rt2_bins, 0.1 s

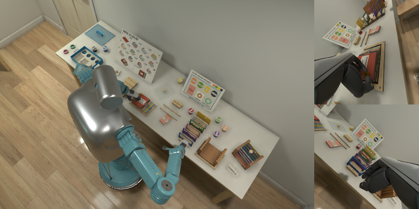R 328 -361 972, 0 0 -100, 95 30 0, 11, tips 15 33 125, 22 60 126, 4 60 125. L 306 196 829, 0 1 -100, -83 56 0, 4, tips 17 -33 106, 18 -60 108, 7 -44 64. Base. Camera -90 -664 2438, 28 40 -87, 82 -57 1

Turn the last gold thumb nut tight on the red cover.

0 128 128 128 128 128 128 224 128 128 128 128 128 128 128 128 128 128 127 128 128 129 97 255 128 128 128 128 128 128 128 128 128 128 128 128
